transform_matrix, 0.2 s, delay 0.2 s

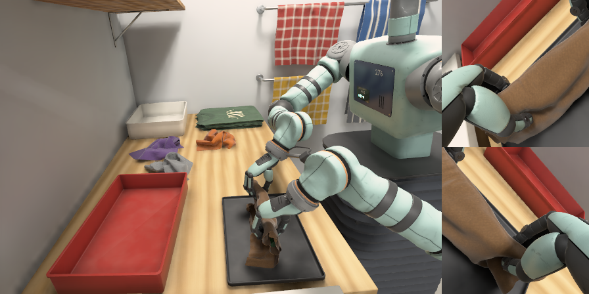R 467 153 842, -1 9 -100, 100 9 0, 2, tips 13 32 102, 18 48 104, 3 47 104. L 469 296 844, -1 -9 -100, -99 12 0, 13, tips 14 -27 104, 18 -53 104, 3 -53 105. Base. Camera 585 715 1258, -4 -90 -43, -100 6 -5
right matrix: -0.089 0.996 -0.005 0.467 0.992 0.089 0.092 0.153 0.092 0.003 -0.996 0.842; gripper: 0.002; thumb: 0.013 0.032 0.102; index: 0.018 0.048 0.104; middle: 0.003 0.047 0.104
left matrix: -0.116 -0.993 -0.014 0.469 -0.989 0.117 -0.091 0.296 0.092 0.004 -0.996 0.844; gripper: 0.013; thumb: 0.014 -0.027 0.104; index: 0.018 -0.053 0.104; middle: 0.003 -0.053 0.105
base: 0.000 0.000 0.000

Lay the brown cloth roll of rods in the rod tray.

right matrix: -0.089 0.996 -0.007 0.447 0.992 0.089 0.092 0.154 0.092 0.001 -0.996 0.828; gripper: 0.000; thumb: 0.013 0.034 0.102; index: 0.018 0.046 0.103
left matrix: -0.117 -0.993 -0.017 0.449 -0.989 0.118 -0.091 0.296 0.092 0.006 -0.996 0.829; gripper: 0.000; thumb: 0.014 -0.032 0.102; index: 0.018 -0.051 0.104; middle: 0.004 -0.051 0.104
